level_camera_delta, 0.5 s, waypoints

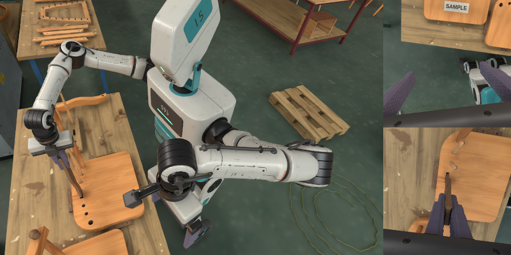R -420 823 504, 0 100 1, 93 -1 38, 10. L 5 592 224, 0 100 0, -62 0 78, 128. Base. Camera 1111, 7 74 67, 100 -9 0

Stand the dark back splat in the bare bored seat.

R500520501500500501490 L500500500
